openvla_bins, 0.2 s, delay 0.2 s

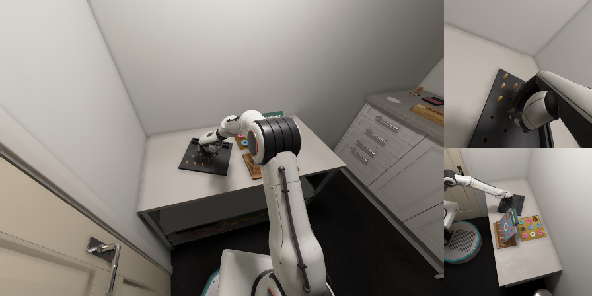R -79 48 985, 2 69 72, -91 -30 30, 16, tips 22 48 177, 34 85 178, 9 85 178, -14 57 94, -30 55 84. Base. Head 8 45. Camera 799, 0 -71 -70

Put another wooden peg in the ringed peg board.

128 130 130 128 128 128 0 128 131 128 128 125 128 128 124 128 128 128 128 128 128 128 128 128 128 128 128
